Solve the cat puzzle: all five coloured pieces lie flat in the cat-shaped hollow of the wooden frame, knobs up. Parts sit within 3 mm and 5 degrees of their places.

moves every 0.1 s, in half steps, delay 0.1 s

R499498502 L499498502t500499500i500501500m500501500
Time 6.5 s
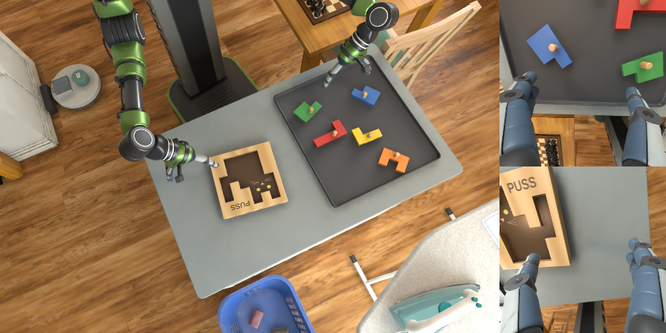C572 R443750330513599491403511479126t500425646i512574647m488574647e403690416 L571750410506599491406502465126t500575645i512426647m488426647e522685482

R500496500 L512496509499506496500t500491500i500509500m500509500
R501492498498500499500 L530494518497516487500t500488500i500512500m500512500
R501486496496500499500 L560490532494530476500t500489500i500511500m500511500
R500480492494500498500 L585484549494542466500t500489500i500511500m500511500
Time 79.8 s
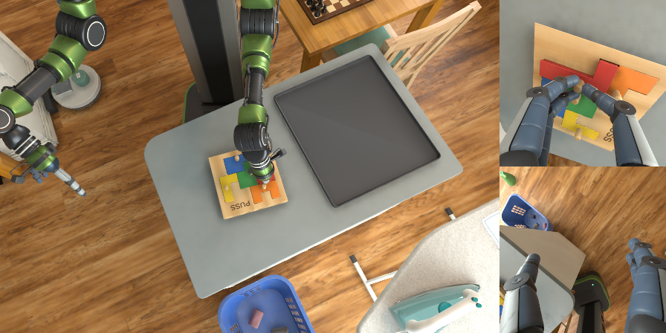C572 R353729315497594467407510536126t500425646i512574647m488574647e373690418 L496763333493598520544521412001t500506644i512486648m488489648e498695423

L503510503
hold
hold
hold
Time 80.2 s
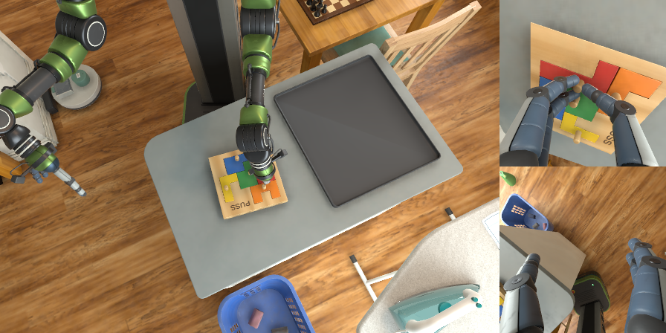C572 R353729315497594467407510536126t500425646i512574647m488574647e373690418 L496764333493598519544521412002t500507644i512486648m488489648e498695423

Lt500499499i500505498m500501499
Lt500499500i500502500m500500499
Lt500501500i500499500m500499500
Lt500502500i500498500m500498500
Lt500503500i500496500m500497501
L499496502t500504500i500495500m500495500
L499484502t500512501i500490499m500488499
L501466504t500511501i500494499
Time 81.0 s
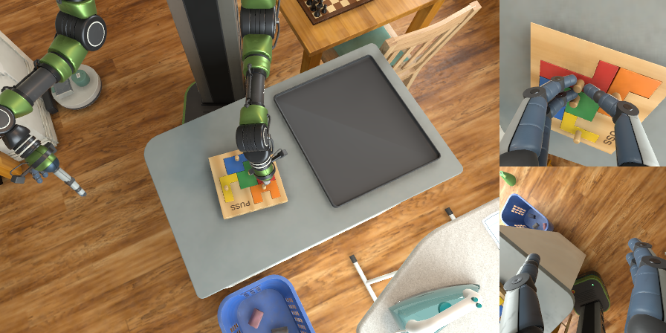C572 R353729315497594467407510536126t500425646i512574647m488574647e373690418 L496764333493598519544521412014t500513645i512480648m488483648e498695423

L501438511496500501500t500509501i500498499m500494499
L503414521492500500500m500499499
L503392544484500498500t500502500m500502500
L502382571476500496500
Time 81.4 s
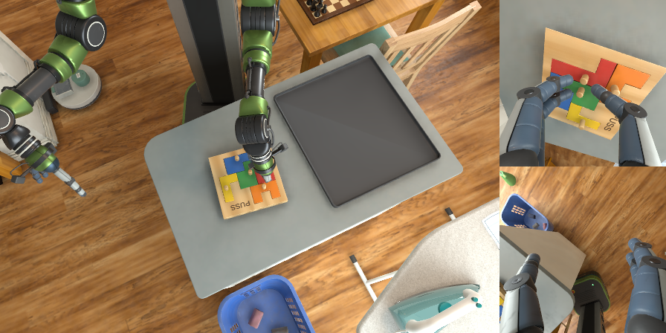C572 R353729315497594467407510536126t500425646i512574647m488574647e373690418 L496751335493599515544517412026t500521645i512478647m488478646e498696429

L503390602468500496500
L505404625462498496500
L506426644458498495500
L507442650458498495500
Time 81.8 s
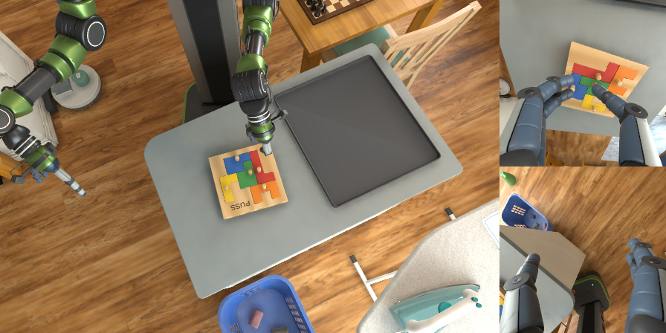C572 R353729315498594467407510536126t500425646i512574647m488574647e373690418 L497737350495600498544500410026t500522645i512478647m488479647e499699447

L506460644460500496500
L504474629464500497500
L503484602469500498500i500501499
L503492577478500498500
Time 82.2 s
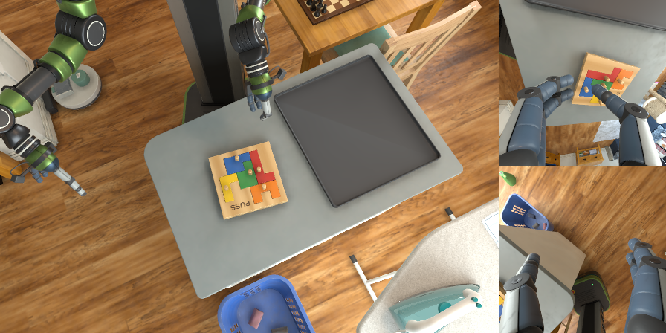C572 R353729315498594467407510536126t500425646i512574647m488574647e373690418 L497730374498596474545477414026t500522645i512478647m488479647e507691488

L503496552486500498500
L502500533490500499500
L501500519
hold
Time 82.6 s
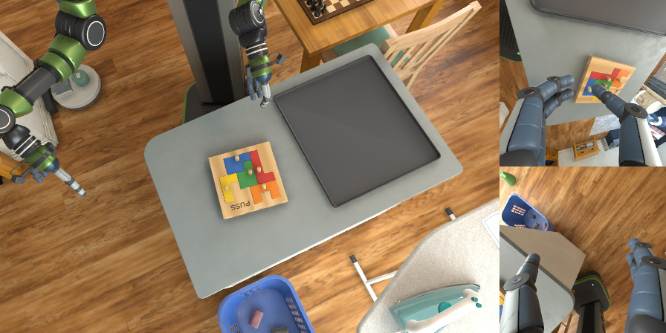C572 R353729315497594467407510536126t500425646i512574647m488574647e373690418 L498729380499594467545471415026t500522645i512479646m488479647e511686497

hold
hold
hold
hold
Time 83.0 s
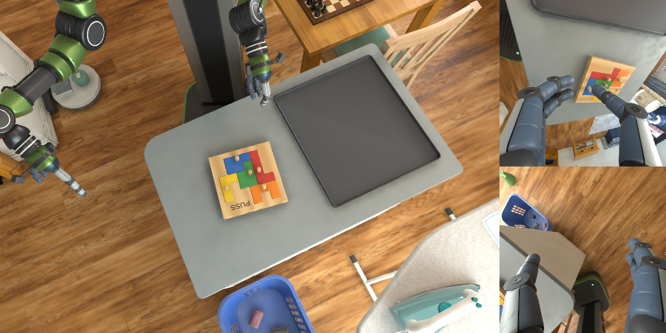C572 R353729315497594467407510536126t500425646i512574647m488574647e373690418 L498729381499594466545470416026t500522645i512479646m488479647e511686498

hold
hold
hold
hold
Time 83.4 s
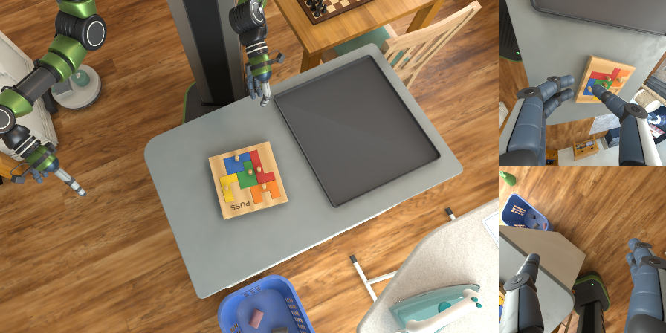C572 R353729315497594467407510536126t500425646i512574647m488574647e373690418 L498729381499594466545470416026t500522645i512479646m488479647e511686498

hold
hold
hold
hold
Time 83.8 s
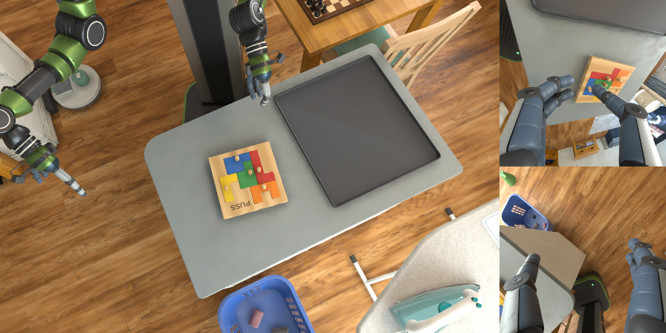C572 R353729315497594467407510536126t500425646i512574647m488574647e373690418 L498729381499594466545470416026t500522645i512479646m488479647e511686498

done
